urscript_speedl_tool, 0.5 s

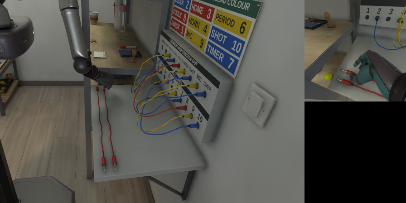R -191 560 1078, -15 82 55, 97 1 26, 13, tips 15 27 124, 15 67 125, 6 43 74, -10 40 66, -22 39 60. Base. Camera 607, 7 51 86, 99 -13 0

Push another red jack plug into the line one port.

speedl(in_tool([-0.015, 0.001, 0.058, 0.00, 0.00, 0.00]), a=5)
rq_move(220)
set_thumb([0.000, 0.000, 0.000])
set_index([0.000, 0.000, 0.000])
set_middle([0.000, 0.000, 0.000])
set_ring([0.000, 0.000, 0.000])
set_little([0.000, 0.000, 0.000])
set_base([0.000, 0.000, 0.000])
